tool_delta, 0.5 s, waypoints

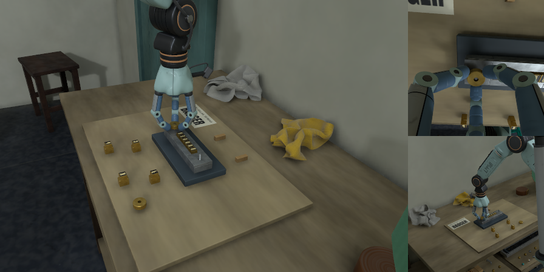R -53 383 659, 1 100 0, 3 0 -100, 21, tips 0 -19 147, 17 9 146, -16 9 147. Base. Camera 449, 3 53 84, 100 -5 0

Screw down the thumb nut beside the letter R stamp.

R502500496501500428513t500494500i505503500m494503499 B500500500
